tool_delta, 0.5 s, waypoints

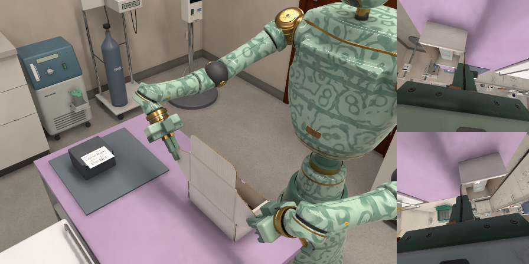R -70 756 831, 45 70 -55, 77 1 63, 2. L 134 756 581, -45 70 55, -78 -1 -63, 2. Base. Camera 911, 0 62 78, 100 1 0

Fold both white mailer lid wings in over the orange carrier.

R499515502522501521498 L498484503478500478498
